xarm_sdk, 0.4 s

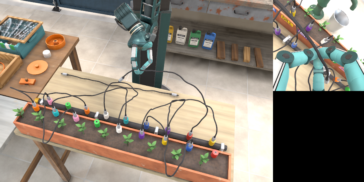R 460 -72 311, 79 -5 -61, -2 -100 5, 0, tips 0 -7 150, 6 3 150, -6 3 150. Base. Camera 1106 -78 982, -63 0 -78, 0 100 0
arm.set_servo_cartesian([460.0, -72.0, 310.7, 175.4, -52.6, 2.3])
arm.set_gripper_position(0)
arm.move_thumb(0.0, -7.0, 149.7)
arm.move_index(5.9, 3.4, 150.3)
arm.move_middle(-5.5, 3.2, 149.8)
base.move(0.0, 0.0, 0.0)

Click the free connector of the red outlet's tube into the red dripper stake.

arm.set_servo_cartesian([395.3, -143.1, 273.5, 164.6, -49.9, 2.8])
arm.move_thumb(0.0, -1.6, 146.9)
arm.move_index(-3.0, -1.9, 144.4)
arm.move_middle(3.0, -1.6, 144.2)
